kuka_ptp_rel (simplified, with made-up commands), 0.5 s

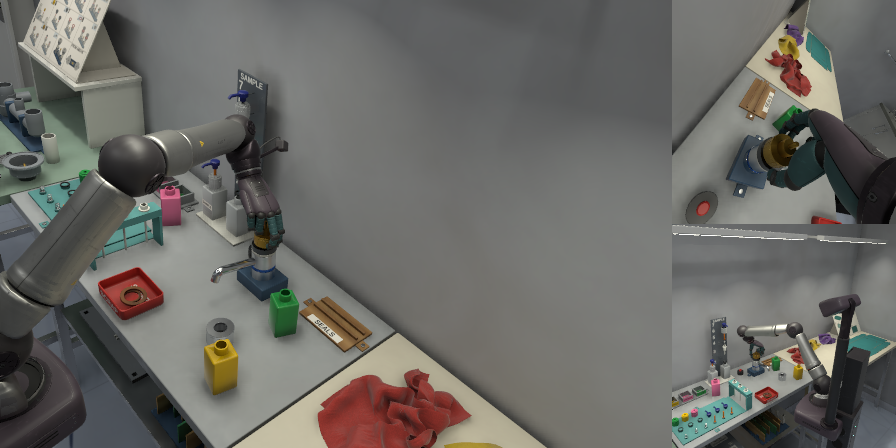R joints 13 45 31 62 -53 99 124, 614 -82 147, 0 0 -100, -32 -95 0, 56, tips 15 11 124, 24 82 126, 6 82 125, -10 41 63, -22 40 56. Torso joints 564. Base. Camera -160 -702 857, 72 41 -55, 56 -82 13

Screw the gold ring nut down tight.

PTP_REL {A1 16.37, A2 -12.45, A3 11.38, A4 23.93, A5 -8.76, A6 -35.19, A7 -33.95}
GRIP(55.8)
SET_ring({ring_x 0.1, ring_y -1.3, ring_z 1.7})
SET_little({little_x -0.5, little_y -0.2, little_z 2.5})
